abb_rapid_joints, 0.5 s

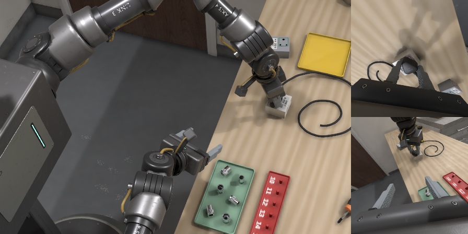R joints 79 -6 -91 95 -32 -29 -85, 447 281 148, 23 82 -53, 96 -27 0, 80. L joints -63 135 25 87 -43 7 168, 570 534 55, 19 16 -97, -62 78 0, 42. Torso joints 736. Camera 741 -382 1345, -27 49 -83, 93 35 -9
T_ROB_R: MoveAbsJ [78.5,-6.5,-90.6,94.7,-32.1,-28.8,-85.3], vmax, fine, tool0;
T_ROB_R: g_MoveTo 80.4;
T_ROB_L: MoveAbsJ [-63.1,134.6,25.0,87.1,-42.9,6.7,168.5], vmax, fine, tool0;
T_ROB_L: g_MoveTo 41.6;
Set_torso [736.2];

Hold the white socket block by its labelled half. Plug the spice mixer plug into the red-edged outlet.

T_ROB_L: MoveAbsJ [-63.1,134.6,25.0,87.0,-42.9,6.8,168.4], vmax, fine, tool0;
T_ROB_L: g_MoveTo 56.6;
